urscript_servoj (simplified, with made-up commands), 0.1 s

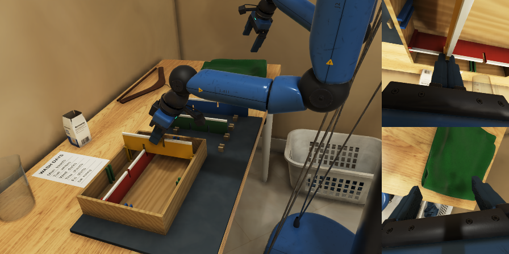R joints 23 -6 120 0 -86 113, 456 -375 231, 44 -18 -88, 59 -68 44, 94. L joints 4 -4 98 -2 -64 4, 521 257 124, 50 7 -87, -14 99 0, 5. Torso joints 832. Base. Camera 31 833 616, 45 -72 -53, -87 -49 -9
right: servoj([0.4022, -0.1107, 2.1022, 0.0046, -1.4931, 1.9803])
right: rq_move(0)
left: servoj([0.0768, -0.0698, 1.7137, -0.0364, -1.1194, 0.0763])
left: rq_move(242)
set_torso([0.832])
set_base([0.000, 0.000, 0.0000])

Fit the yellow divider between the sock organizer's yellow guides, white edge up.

left: servoj([0.0742, -0.0701, 1.6973, -0.0382, -1.1032, 0.0799])
left: rq_move(255)
set_base([0.000, 0.000, 0.0003])
